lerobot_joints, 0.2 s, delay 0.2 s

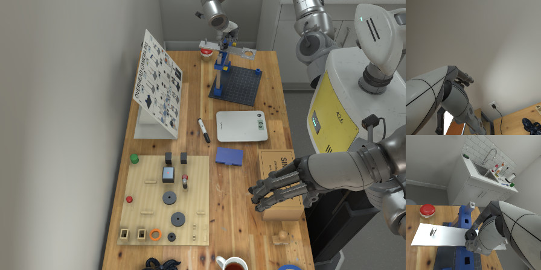R joints 44 114 -78 104 -95 83 -33, 283 -657 236, 4 3 -100, -78 -62 -5, 13, tips 15 29 134, 16 70 136, 7 47 80, -11 44 71. L joints 63 107 4 133 -87 87 -122, 384 287 659, 49 3 -87, -87 -1 -49, 104, tips 9 10 133, 25 -112 135, 6 -113 135, -11 -113 131. Torso joints 923. Base. Camera 571 541 1229, -9 -58 -81, -99 16 0
{"right_j1.pos": 44.5, "right_j2.pos": 113.7, "right_j3.pos": -77.7, "right_j4.pos": 103.8, "right_j5.pos": -94.7, "right_j6.pos": 83.2, "right_j7.pos": -32.9, "right_grip.pos": 13, "right_thumb_x.pos": 15.0, "right_thumb_y.pos": 29.1, "right_thumb_z.pos": 134.4, "right_index_x.pos": 16.4, "right_index_y.pos": 70.1, "right_index_z.pos": 136.3, "right_middle_x.pos": 6.6, "right_middle_y.pos": 47.0, "right_middle_z.pos": 79.7, "right_ring_x.pos": -10.6, "right_ring_y.pos": 43.7, "right_ring_z.pos": 71.2, "left_j1.pos": 62.9, "left_j2.pos": 107.0, "left_j3.pos": 3.6, "left_j4.pos": 132.5, "left_j5.pos": -86.7, "left_j6.pos": 86.6, "left_j7.pos": -122.4, "left_grip.pos": 100, "left_thumb_x.pos": 8.8, "left_thumb_y.pos": 10.0, "left_thumb_z.pos": 133.1, "left_index_x.pos": 24.9, "left_index_y.pos": -112.4, "left_index_z.pos": 134.8, "left_middle_x.pos": 6.5, "left_middle_y.pos": -112.6, "left_middle_z.pos": 135.3, "left_ring_x.pos": -11.3, "left_ring_y.pos": -113.2, "left_ring_z.pos": 131.3, "t1.pos": 922.9, "forward.pos": 0.0, "left.pos": 0.0, "turn_left.pos": 0.0}

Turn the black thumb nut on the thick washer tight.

{"right_j1.pos": 44.5, "right_j2.pos": 113.5, "right_j3.pos": -77.6, "right_j4.pos": 103.4, "right_j5.pos": -94.1, "right_j6.pos": 83.7, "right_j7.pos": -32.4, "right_grip.pos": 0, "right_thumb_x.pos": 18.2, "right_thumb_y.pos": 60.9, "right_thumb_z.pos": 123.0, "right_index_x.pos": 21.7, "right_index_y.pos": 40.4, "right_index_z.pos": 123.9, "right_middle_x.pos": 6.6, "right_middle_y.pos": 47.2, "right_middle_z.pos": 75.3, "right_ring_x.pos": -10.6, "right_ring_y.pos": 43.7, "right_ring_z.pos": 68.2, "left_j1.pos": 62.8, "left_j2.pos": 106.9, "left_j3.pos": 3.8, "left_j4.pos": 132.5, "left_j5.pos": -86.8, "left_j6.pos": 86.7, "left_j7.pos": -122.4, "left_grip.pos": 100, "left_thumb_x.pos": 8.8, "left_thumb_y.pos": 10.0, "left_thumb_z.pos": 133.1, "left_index_x.pos": 24.9, "left_index_y.pos": -112.4, "left_index_z.pos": 134.9, "left_middle_x.pos": 6.5, "left_middle_y.pos": -112.6, "left_middle_z.pos": 135.3, "left_ring_x.pos": -11.3, "left_ring_y.pos": -113.2, "left_ring_z.pos": 131.3, "t1.pos": 922.9, "forward.pos": 0.0, "left.pos": 0.0, "turn_left.pos": 0.0}
